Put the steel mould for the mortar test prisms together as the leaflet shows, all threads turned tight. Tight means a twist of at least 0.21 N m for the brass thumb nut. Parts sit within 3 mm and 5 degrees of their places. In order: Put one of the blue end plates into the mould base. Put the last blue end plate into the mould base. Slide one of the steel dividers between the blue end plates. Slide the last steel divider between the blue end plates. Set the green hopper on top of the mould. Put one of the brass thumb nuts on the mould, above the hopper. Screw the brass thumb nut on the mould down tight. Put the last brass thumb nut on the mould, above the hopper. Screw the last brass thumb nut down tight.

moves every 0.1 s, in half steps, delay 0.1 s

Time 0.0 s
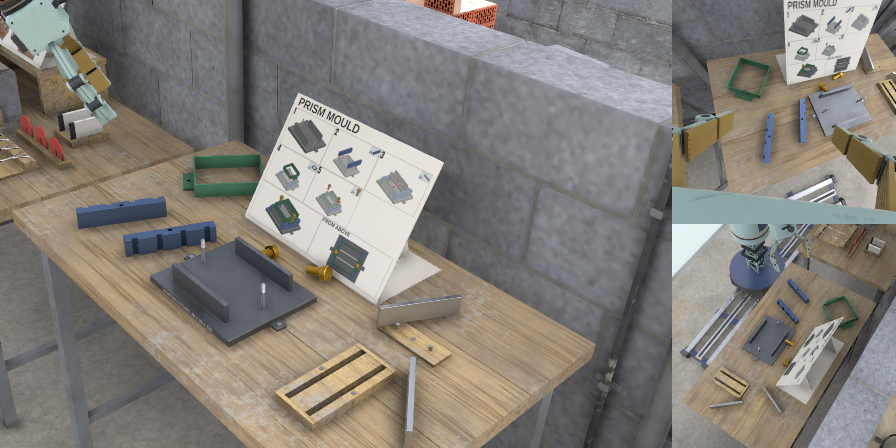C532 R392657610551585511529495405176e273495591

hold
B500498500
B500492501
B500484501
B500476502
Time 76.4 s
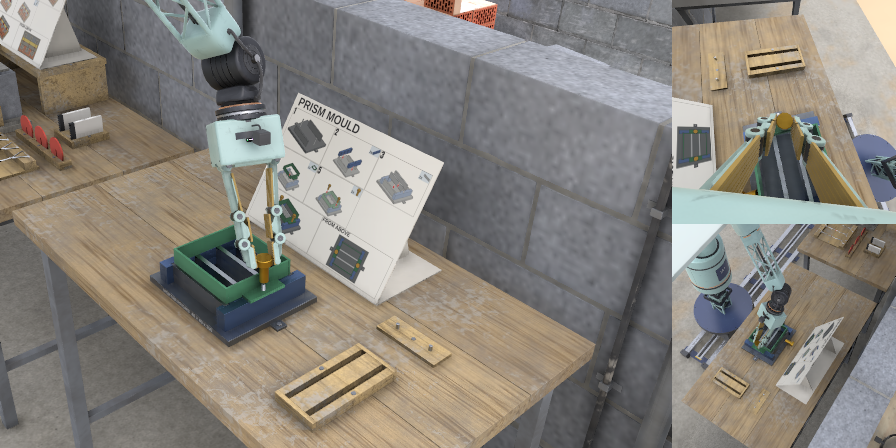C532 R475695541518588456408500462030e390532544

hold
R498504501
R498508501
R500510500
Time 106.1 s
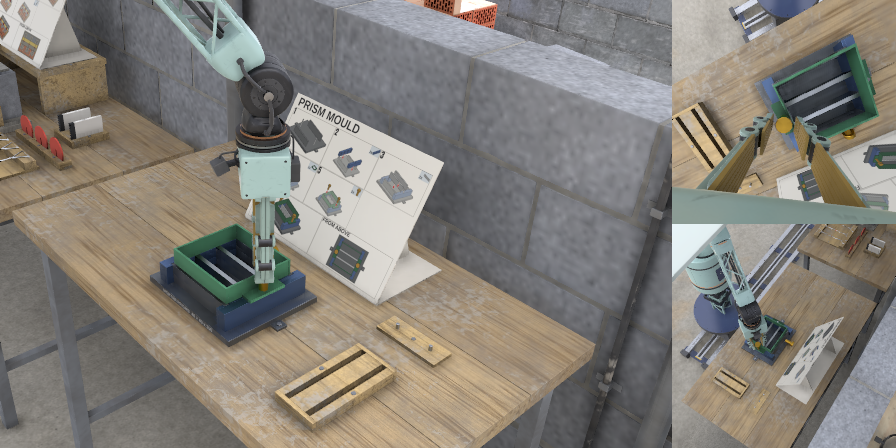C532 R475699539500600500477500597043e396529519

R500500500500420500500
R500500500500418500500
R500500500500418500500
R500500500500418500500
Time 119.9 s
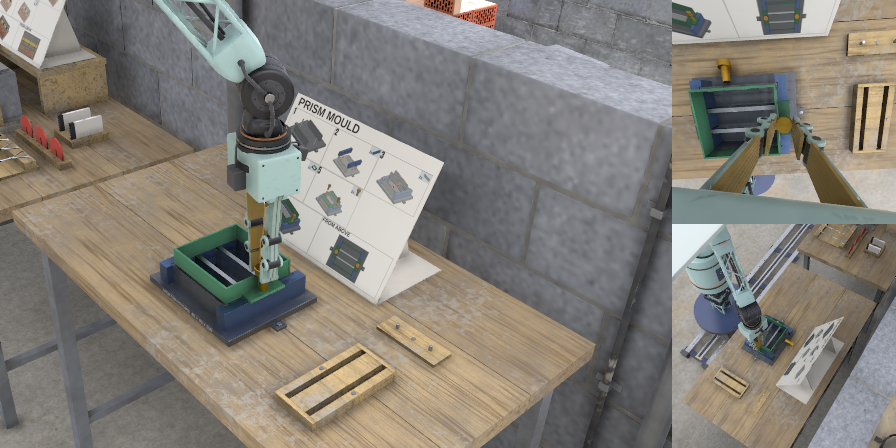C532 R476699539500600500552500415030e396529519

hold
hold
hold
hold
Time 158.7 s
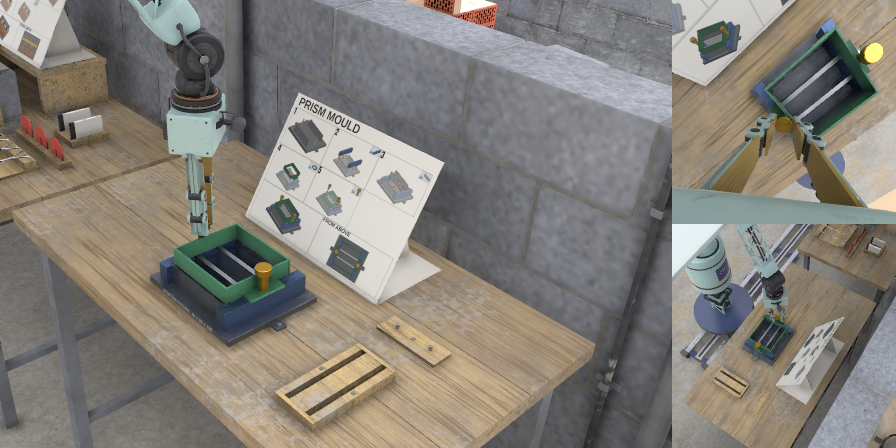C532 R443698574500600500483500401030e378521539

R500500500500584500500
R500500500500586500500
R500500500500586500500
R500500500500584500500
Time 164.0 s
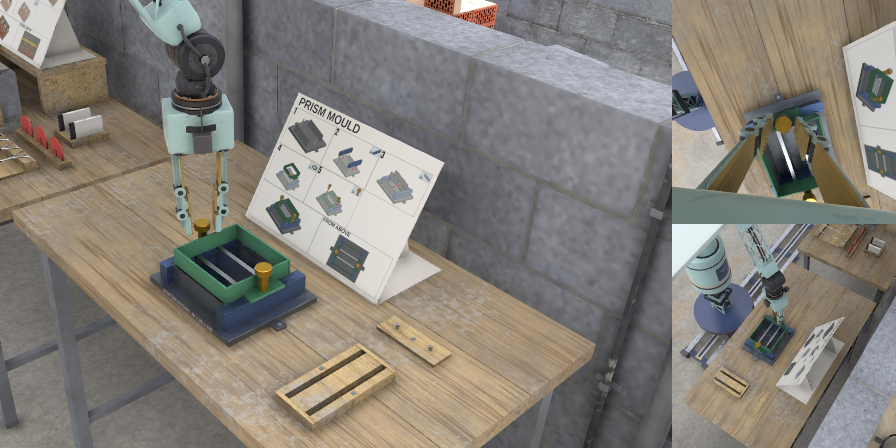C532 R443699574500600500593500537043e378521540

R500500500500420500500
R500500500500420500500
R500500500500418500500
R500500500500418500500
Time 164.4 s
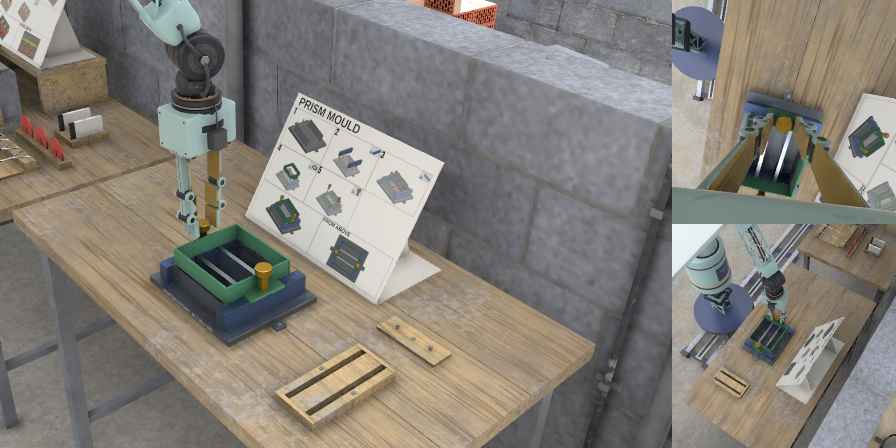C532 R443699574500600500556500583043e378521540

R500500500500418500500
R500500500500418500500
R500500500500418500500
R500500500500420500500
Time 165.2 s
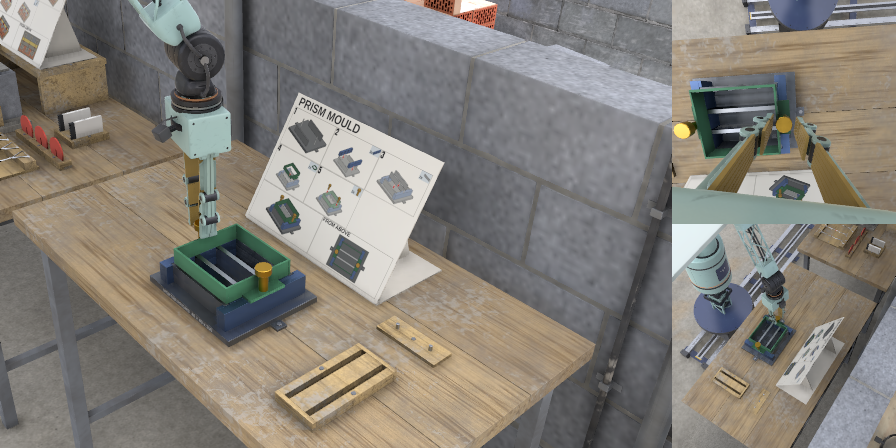C532 R443699574500600500442500581043e378521540

R500500500500418500500
R500500500500418500500
R500500500500420500500
R500500500500420500500
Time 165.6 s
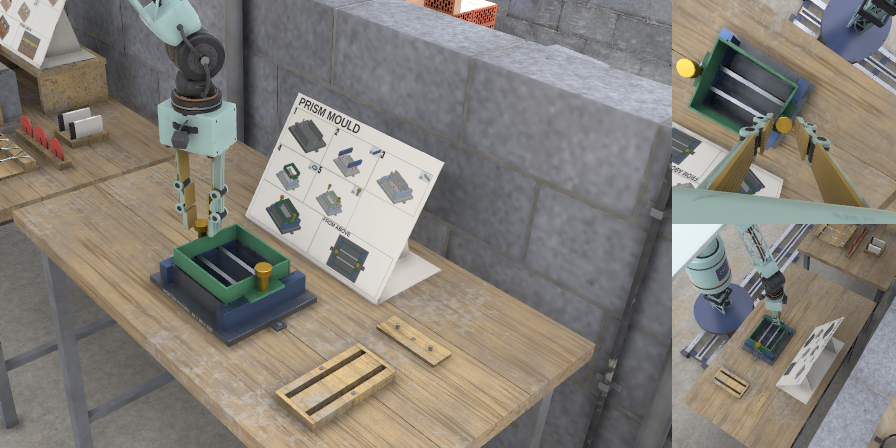C532 R443699574500600500406500534043e378521539

R500500500500418500500
R500500500500418500500
R500500500501418498500
R500500500501418498500
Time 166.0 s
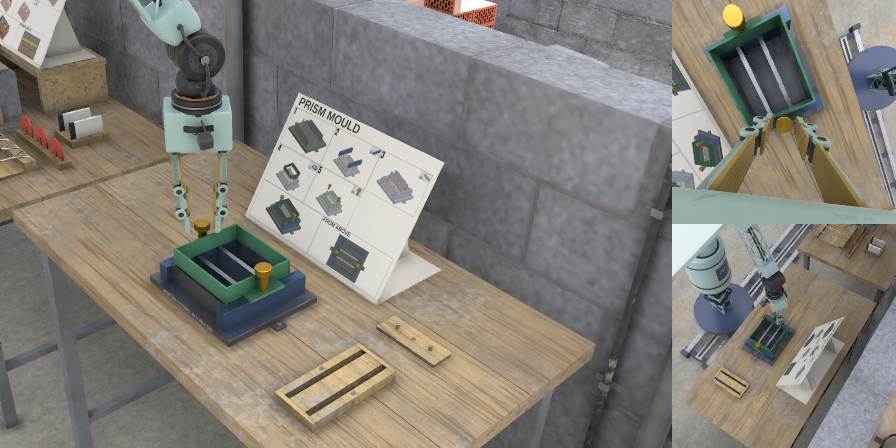C532 R443699574500600500403500474043e378521540

R500498500500418500500
R500500500500420500500
R500500500500420500500
R500500500500418500500
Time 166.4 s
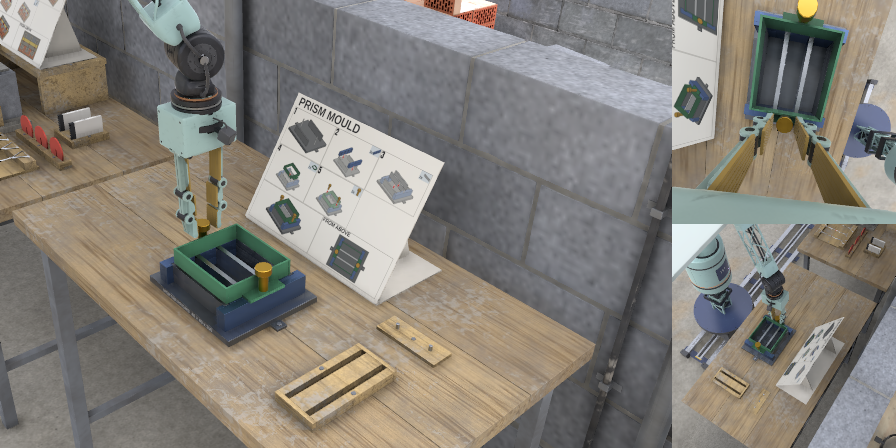C532 R443699574500600500435500424043e378521539

R500500500500418500500
R500500500500418500500
R500500500500418500500
R500500500500426500500
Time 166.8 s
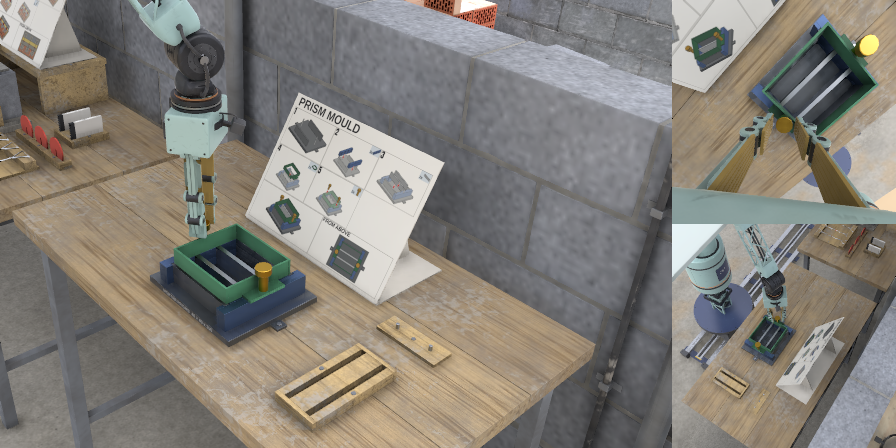C532 R443699574500600500491500400043e378521539

R500500500500444500500
R500500500500466500500
R500500500500484500500
hold
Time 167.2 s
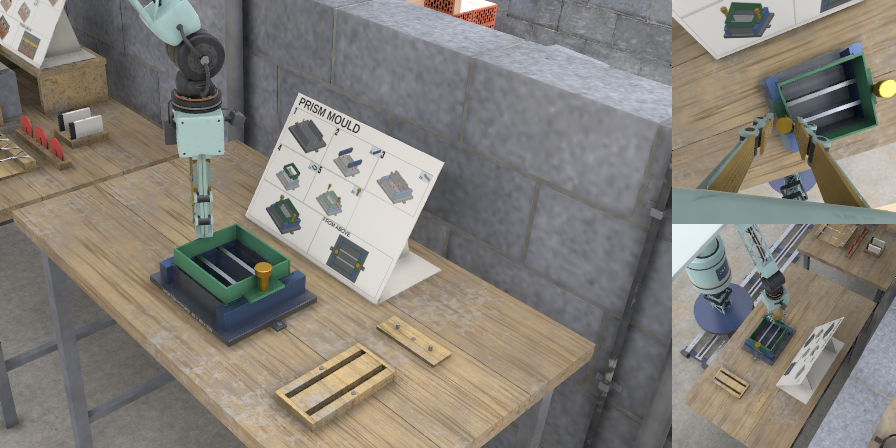C532 R443699574500600500527500404043e378521539

hold
R500500500500502500460
R500500500500502500460
R500500500500500500460
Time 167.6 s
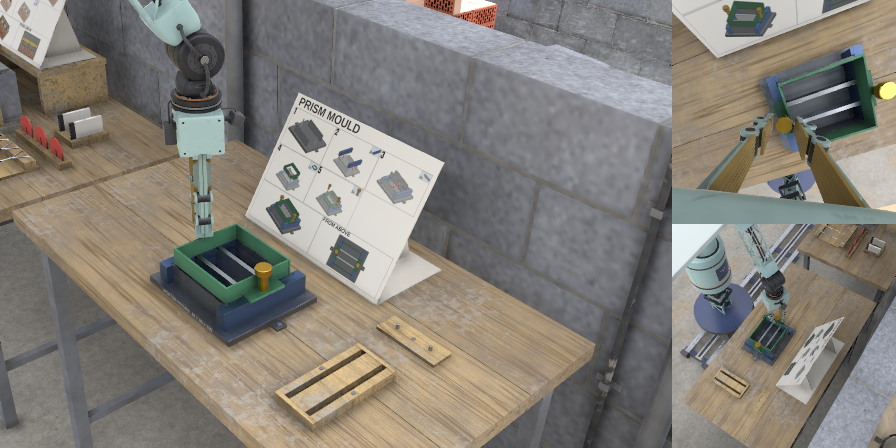C532 R443699574500600500527500404036e378521539

hold
hold
hold
R500500500500516500500
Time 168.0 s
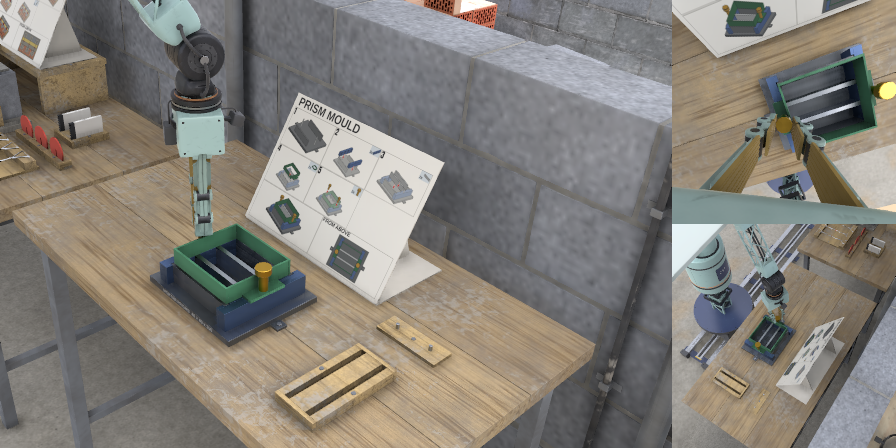C532 R443699574500600500527500404031e378521539

R500500500500550500500
R500500500500574500500
R500500500500582500500
R500500500500584500500
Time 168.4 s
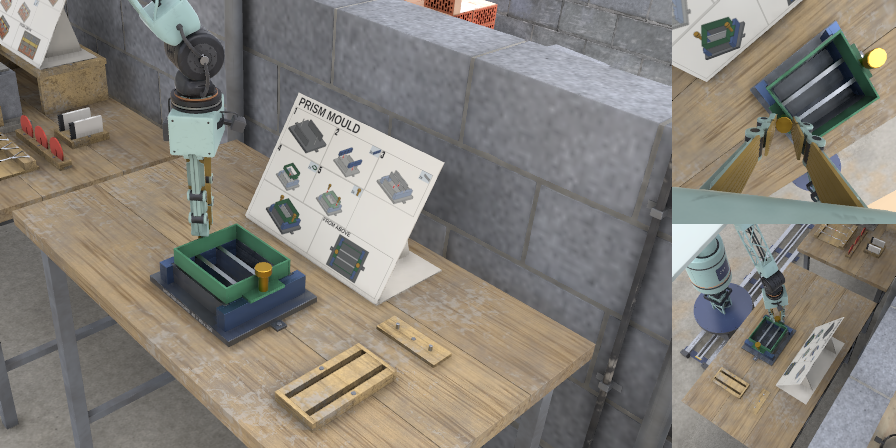C532 R443699574500600500489500401031e378521539

R500500500500586500500
R500500500500584500500
R500500500500584500500
R500500500500584500500
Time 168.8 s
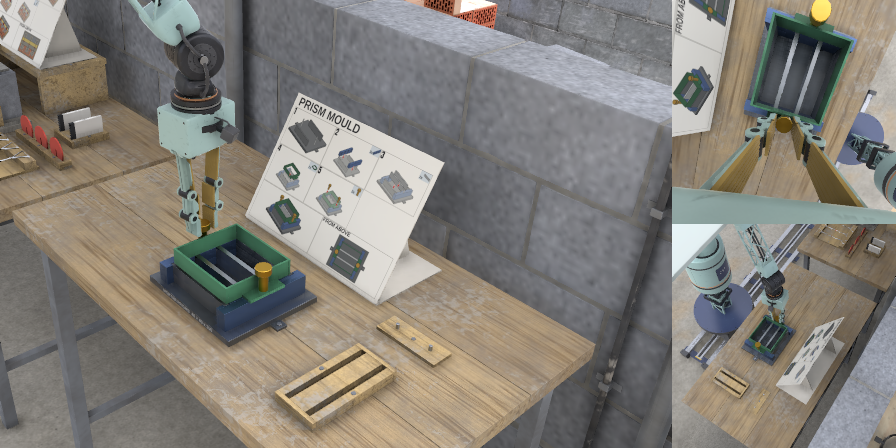C532 R443699574500600500433500426031e378521539

R500502500500584500500
R500502500500584500500
R502502501500586500500
R502502501500586500500
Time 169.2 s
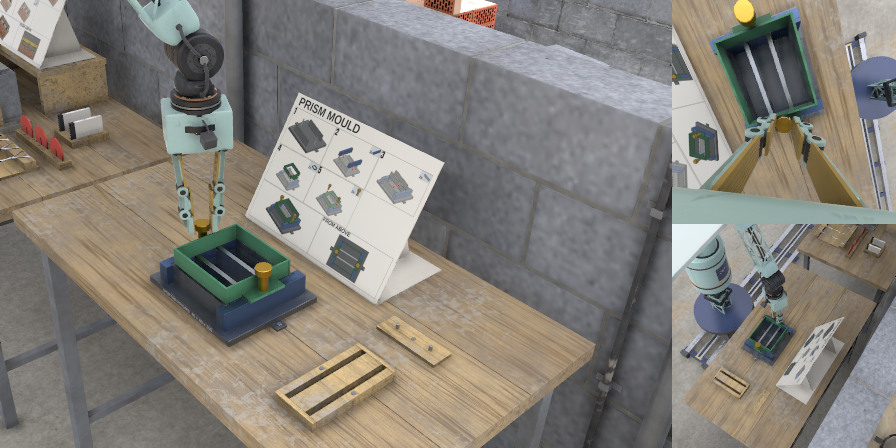C532 R443699574500600500402500479031e378521539

R500502500500584500500
R500502500500584500500
R500502500500584500500
R502502501500584500500
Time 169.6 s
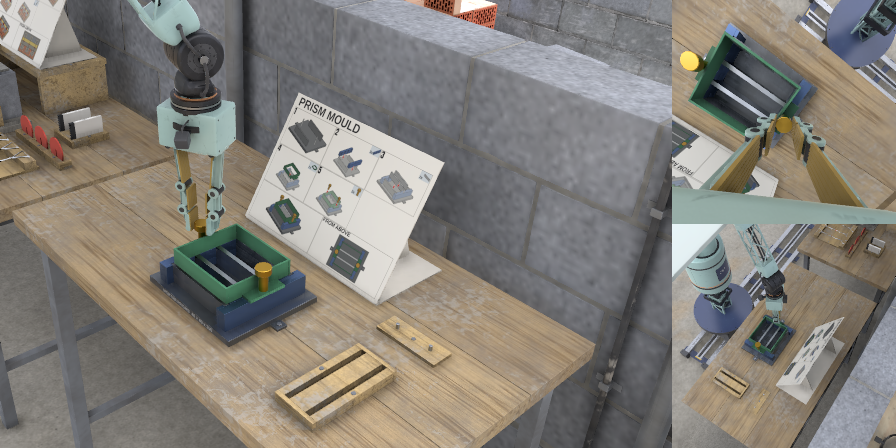C532 R443699574500600500409500541031e378521540

R502502501500584500500
R502502501500584500500
R500502500502584501500
R500502500502584501500
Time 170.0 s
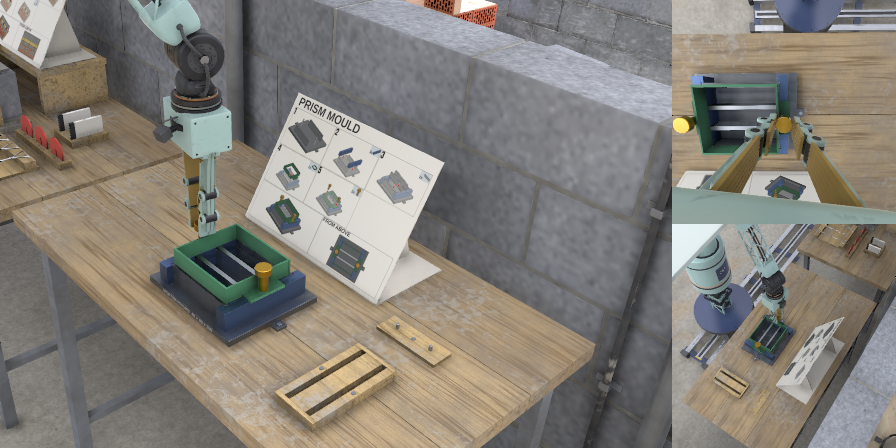C532 R443699574500600500450500586031e378521540

R500502500500584500500
R502502501500584500500
R502502501500586500500
R500502500500586500500
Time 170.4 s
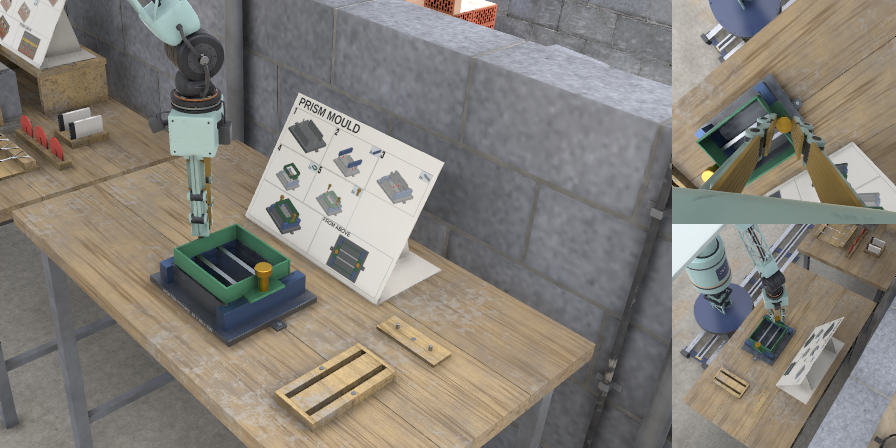C532 R443699574500600500510500600030e378521540

R500502500500584500500
R500502500500584500500
R500502500500584500500
R500502500500584500500
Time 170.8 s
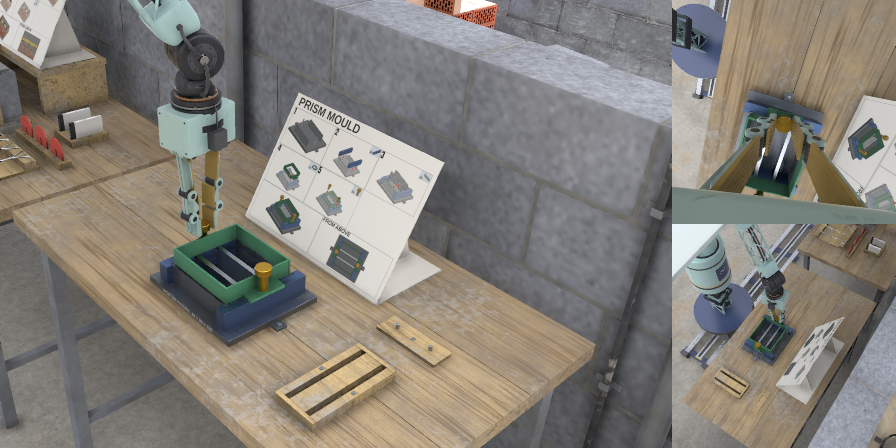C532 R443699574500600500566500575030e378521540

R500502500500584500500
R500502500500584500500
R500502500500584500500
R500502500500584500500
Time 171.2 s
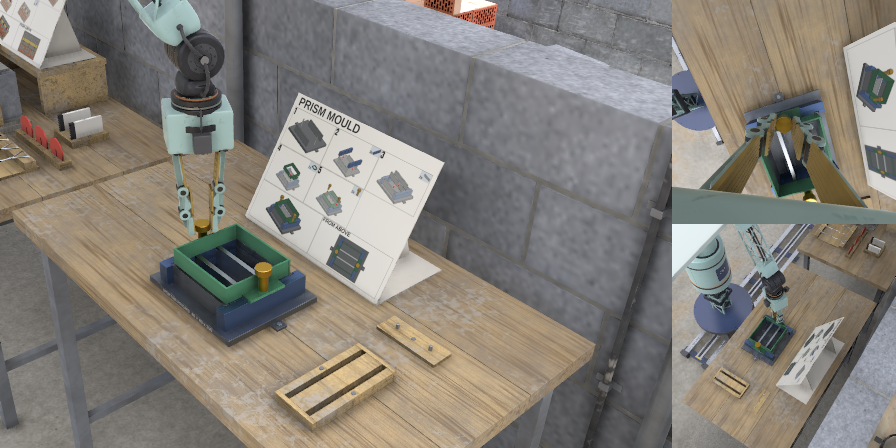C532 R443699574500600500598500522030e378521540

R500502500500584500500
R500502500500584500500
R500502500500586500500
R500502500500586500500
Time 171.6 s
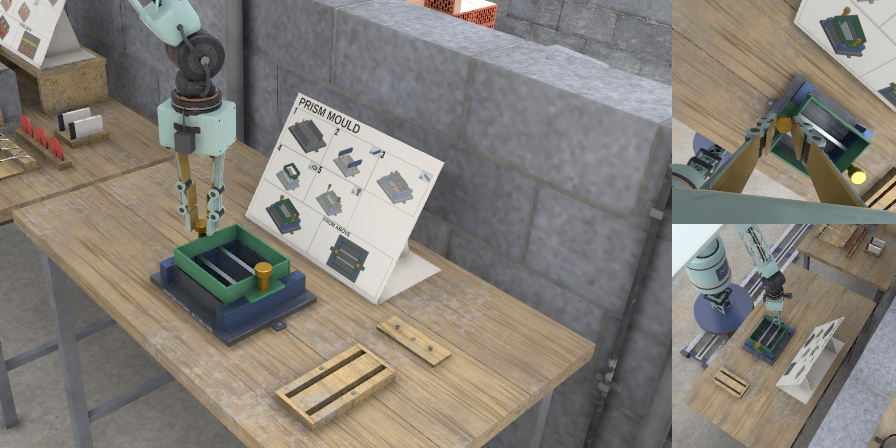C532 R443699574500600500592500461030e378521540

R500502500500580500500
R500502500500552500500
R500502500500520500500
hold
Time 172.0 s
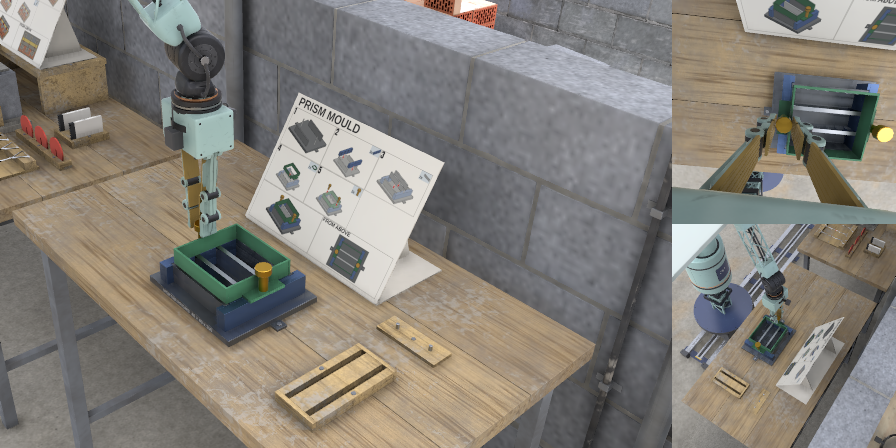C532 R443699574500600500564500423030e378522540

hold
R500502500500500500512
hold
hold
hold
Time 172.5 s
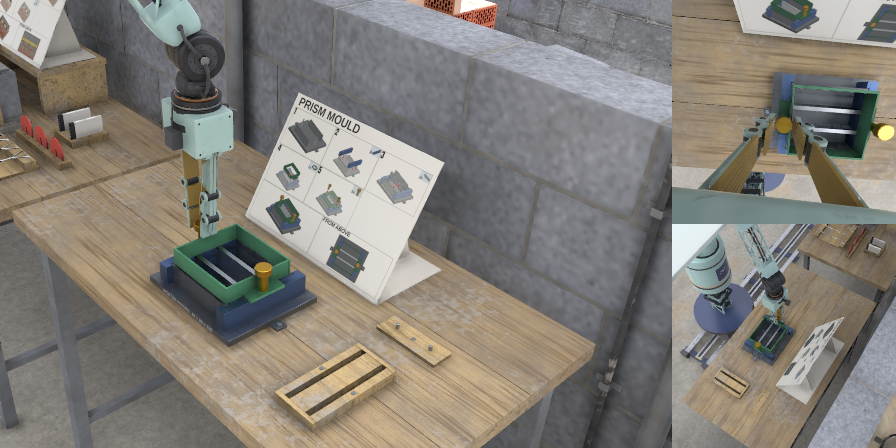C532 R443699574500600500564500423041e379522540

R500498500501484498500
R502498501501452498500
R500500500500426500500
R500502500499418502500
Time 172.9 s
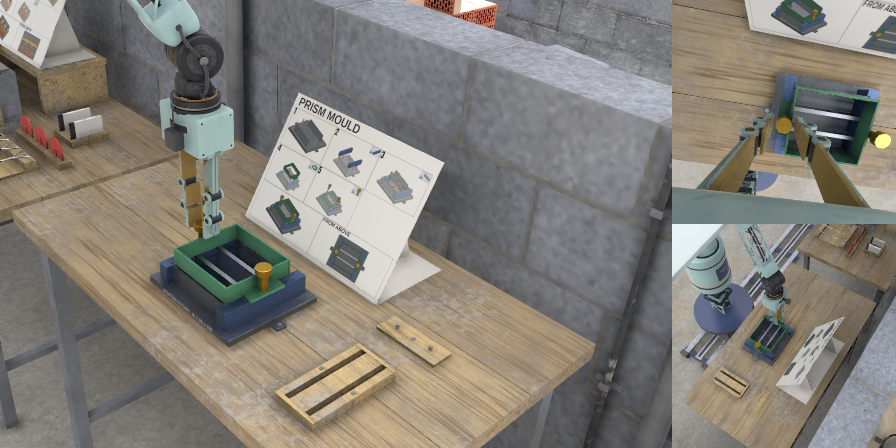C532 R443699574501600500575500434043e378521540

R500500500500418500500
R500498500500416500500
R500500500500416500500
R500502500500418500500
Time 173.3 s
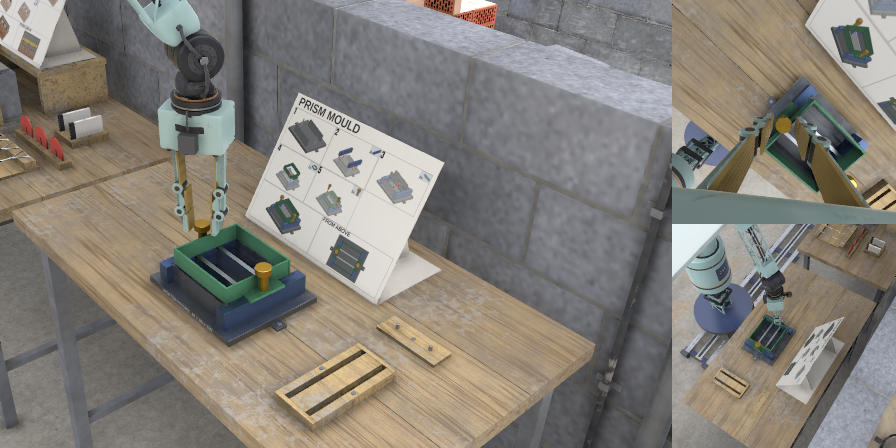C532 R443699574500600500599500489043e378521540

R500500500500418500500
R500498500500418500500
R500500500500418500500
R500500500500418500500
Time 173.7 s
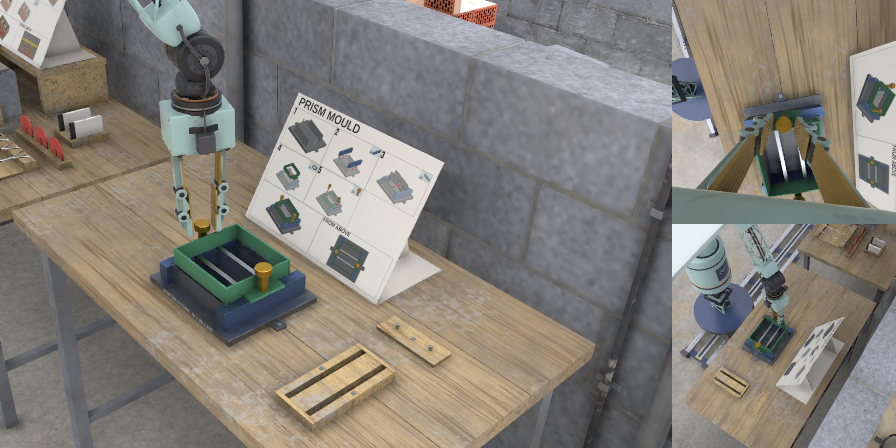C532 R443699574500600500588500548043e378521540

R500500500500418500500
R500500500500416500500
R500500500500416500500
R500500500500418500500
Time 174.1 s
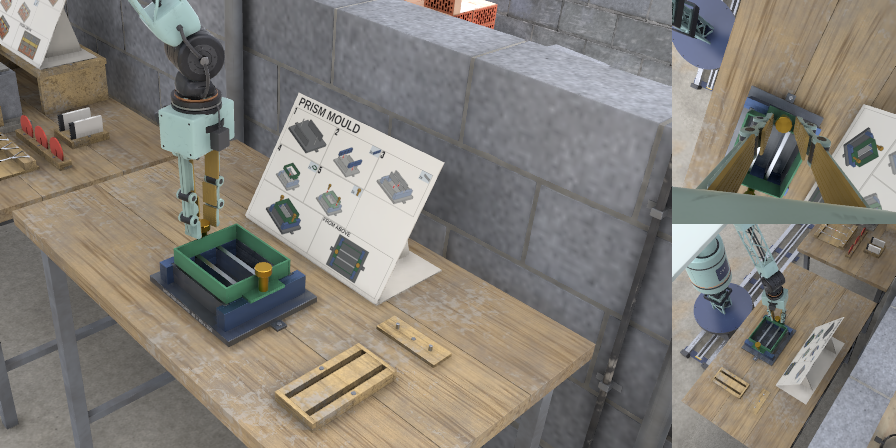C532 R443699574500600500544500590043e378521540

R500500500500418500500
R500500500500418500500
R500500500500418500500
R500500500500418500500
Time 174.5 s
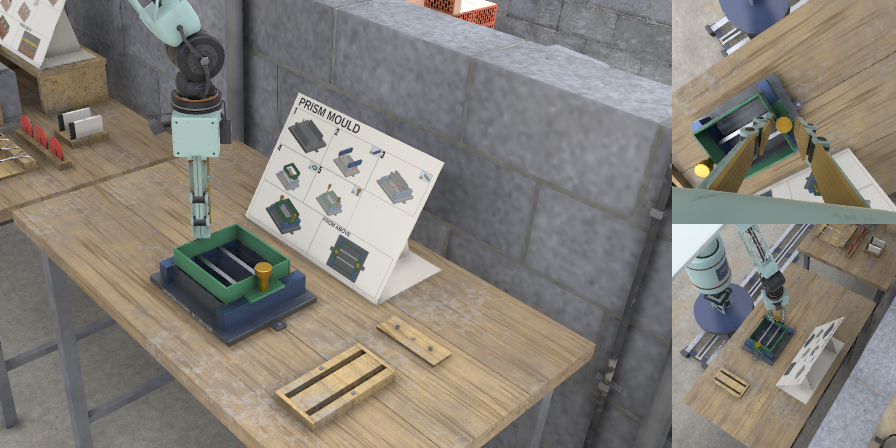C532 R443699574500600500484500599043e379522540

R500500500500418500500
R500500500500418500500
R500500500501416498500
R500500500501420498500
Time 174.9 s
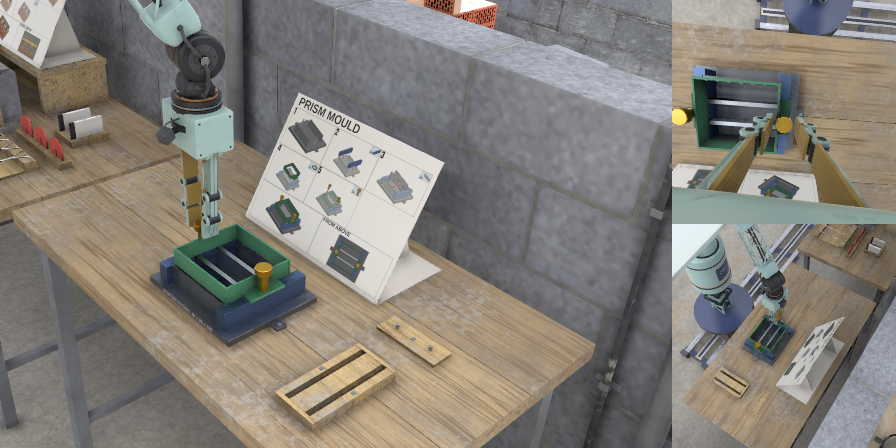C532 R443699574500600500430500572043e379522540

R500500500500436500500
R500500500500456500500
R500500500500478500500
hold
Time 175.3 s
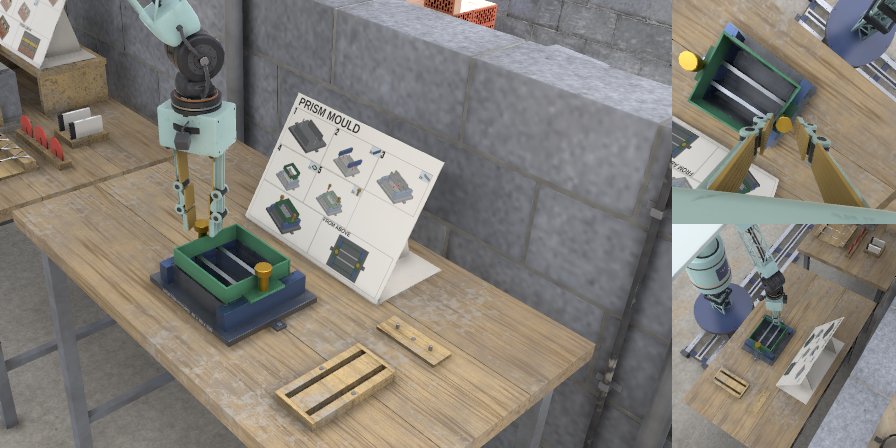C532 R443699574500600500405500531043e378521539

hold
R500500500500500500460
R500500500500500500460
R500500500500500500460
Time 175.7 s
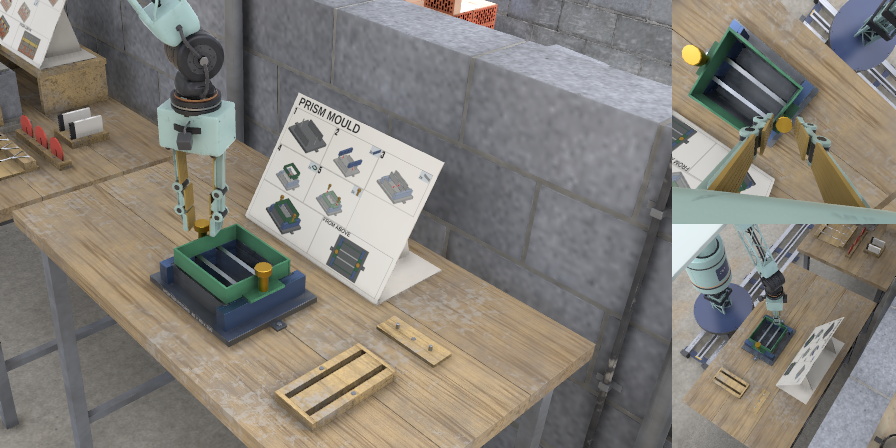C532 R443699574500600500404500528043e378521539

R500500500500500500464
hold
hold
R500500500500506500500
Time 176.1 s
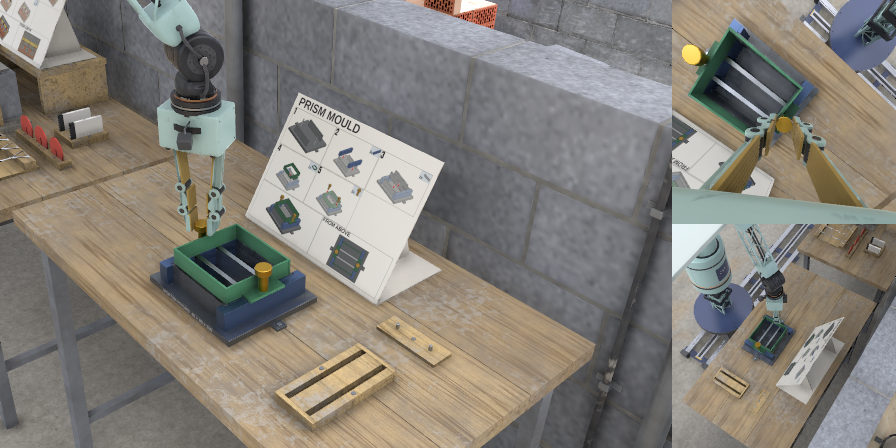C532 R443699574500600500404500528030e378521539

R500500500500534500500
R500500500500564500500
R500500500500580500500
R500500500500582500500
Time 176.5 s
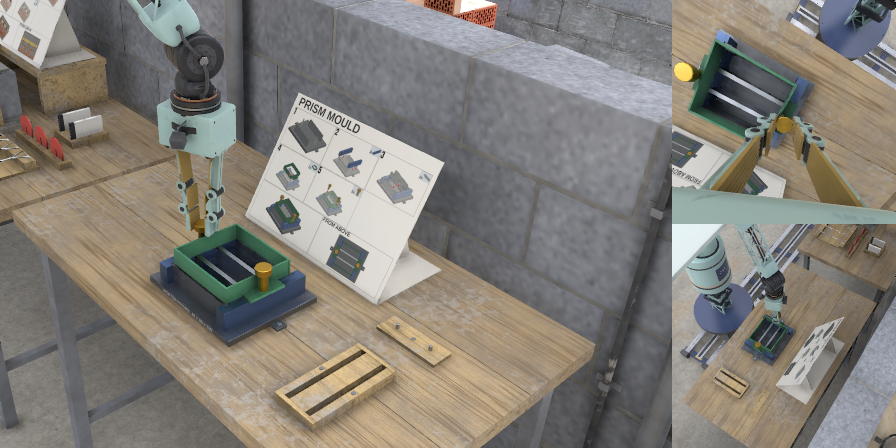C532 R443699574500600500414500550030e378521540

R500500500500582500500
R500500500500582500500
R500500500500582500500
R500500500500582500500
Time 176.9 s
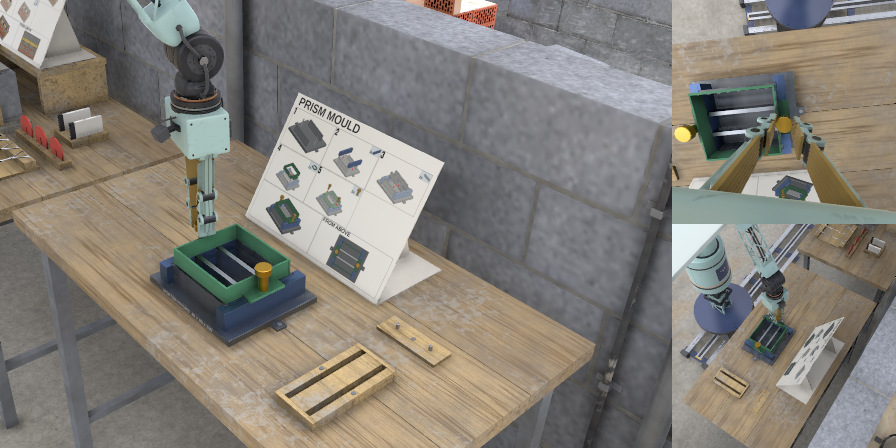C532 R443699574500600500458500591030e378521540

R500500500500582500500
R500500500502582501500
R500500500502582501500
R500500500502582501500
